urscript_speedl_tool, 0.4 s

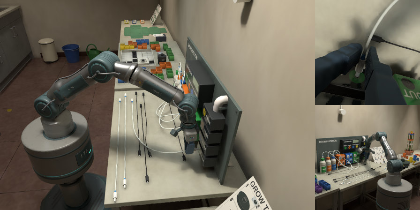R 148 762 764, 8 100 1, -13 0 99, 11. Base. Camera 849, 0 56 83, 100 -1 0

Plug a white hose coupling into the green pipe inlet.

speedl(in_tool([-0.021, -0.001, -0.002, 0.00, 0.00, -0.01]), a=5)
rq_move(254)
set_base([0.000, 0.000, 0.000])
